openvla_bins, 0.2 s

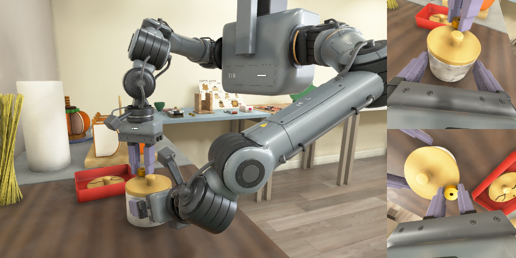R -126 99 609, 0 98 21, -96 -6 29, 27. L -82 158 546, -49 22 84, 84 -11 52, 94. Base. Camera 324, 0 -98 -21

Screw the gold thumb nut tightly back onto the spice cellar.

128 128 128 128 212 146 1 128 128 128 128 128 128 255 128 128 128
